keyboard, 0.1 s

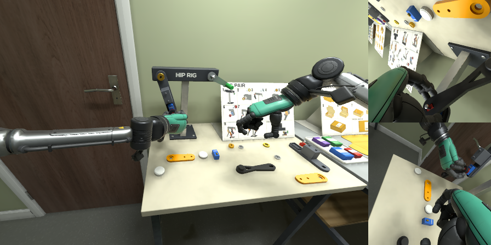R 229 230 342, 0 100 1, -98 0 22, 30, tips 16 16 107, 16 78 107, 6 43 74, -10 40 66, -21 39 60. L -35 232 473, -14 -2 99, -90 -42 -14, 28, tips 15 -23 125, 25 -65 126, 8 -66 125, -10 -43 55, -22 -42 51. Base. Camera 406, 2 48 88, 100 -4 0

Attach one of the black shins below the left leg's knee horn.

L> d1 s4 z3 thumb 0 2 0 index 0 -1 0 middle 0 -1 0
